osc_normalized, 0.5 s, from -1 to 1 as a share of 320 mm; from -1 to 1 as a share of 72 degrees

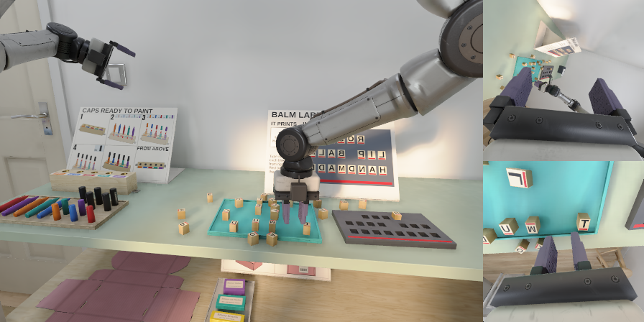R 141 -220 859, 0 0 -100, 37 -93 0, 26. L 224 327 1194, 62 -66 -42, 27 -33 91, 94. Base. Camera -434 -331 1151, 89 38 -27, 39 -92 0

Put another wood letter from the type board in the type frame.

[-0.160, 0.206, -0.032, -0.001, 0.001, 0.367, 0.45, 0.000, 0.000, 0.000, 0.000, 0.000, 0.000, -1.00, 0.000, 0.000, 0.000]
